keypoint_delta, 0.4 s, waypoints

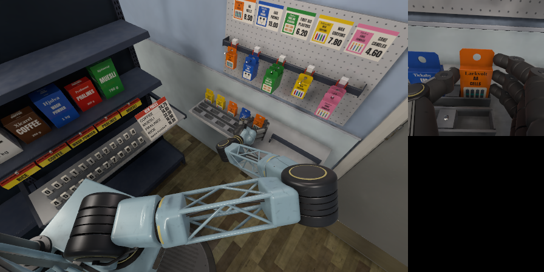R 265 779 699, 67 14 73, 73 0 -68, 52, tips 0 -38 175, 30 36 178, 0 37 178, -30 37 178. Base. Camera 835, -3 78 62, 100 4 0

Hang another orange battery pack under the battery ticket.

R488421491512501490490500510t500507498i500499499m500496499r500496499 B500500500
